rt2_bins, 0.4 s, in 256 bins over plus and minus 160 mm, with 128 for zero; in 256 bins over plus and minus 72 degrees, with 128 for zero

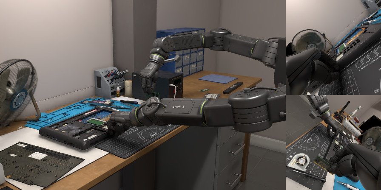R 533 -325 116, 0 0 -100, 76 64 0, 0, tips 12 35 105, 20 45 106, 6 46 105, -9 36 47, -18 35 43. L 687 -144 26, 36 -28 -89, -70 55 -46, 4, tips 13 -31 104, 20 -48 105, 5 -48 106, -8 -34 55, -18 -33 50. Camera 730 846 450, -14 -95 -28, -99 14 0

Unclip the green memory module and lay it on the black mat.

0 128 128 128 128 128 128 255 128 128 128 128 128 128 128 128 128 128 128 128 128 128 128 137 116 127 128 128 128 208 128 128 128 128 128 129 128 128 128 128 128 128 128 128 128
